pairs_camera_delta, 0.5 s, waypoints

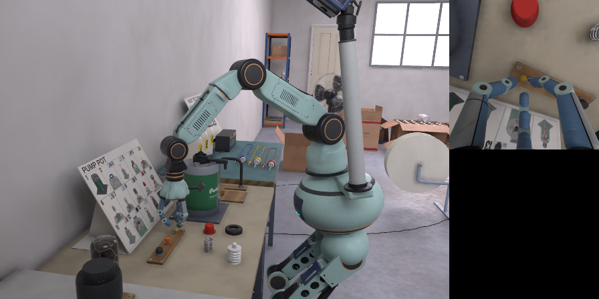R -165 240 1256, -1 97 23, -28 22 -93, 26, tips 0 -21 147, 18 10 147, -18 10 147. Base. Camera 582, 2 -97 -24

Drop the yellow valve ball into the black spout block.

position x=+0 y=+29 z=+8 rotation rx=-0.1 ry=+0.0 rz=+0.2 grip=+1 index index_x=+1 index_y=+1 index_z=+0 middle middle_x=-1 middle_y=+1 middle_z=+0 | base forward=+0 left=+0 turn_left=+0.0
